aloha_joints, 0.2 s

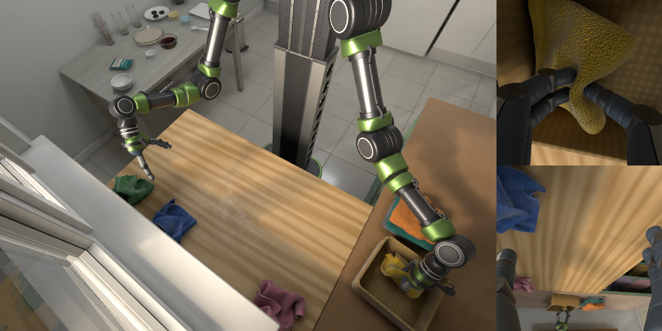R joints 15 21 93 39 -88 161, 600 -237 1013, -14 38 -91, -93 -36 0, 126, tips 0 -76 146, 12 74 147, -12 74 147. L joints 56 36 52 29 -75 111, 445 708 885, -15 2 -99, 98 -14 -15, 6, tips 0 11 143, 12 -11 145, -12 -13 146. Torso joints 708. Base. Camera 820 407 1833, -40 -35 -85, -57 82 -7
[0.986, 0.622, 0.916, 0.513, -1.314, 1.942, 0.05, 0.000, 0.011, 0.143, 0.012, -0.011, 0.145, -0.012, -0.013, 0.146, 0.258, 0.371, 1.617, 0.680, -1.540, 2.809, 1.00, 0.000, -0.076, 0.146, 0.012, 0.074, 0.147, -0.012, 0.074, 0.147, 0.708, 0.000, 0.000, 0.000]

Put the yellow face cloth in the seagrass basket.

[0.986, 0.627, 0.869, 0.579, -1.255, 1.902, 0.00, 0.000, -0.005, 0.135, 0.012, 0.001, 0.140, -0.012, 0.001, 0.140, 0.258, 0.371, 1.617, 0.680, -1.540, 2.809, 1.00, 0.000, -0.075, 0.146, 0.012, 0.074, 0.147, -0.012, 0.074, 0.147, 0.708, 0.000, 0.000, 0.000]
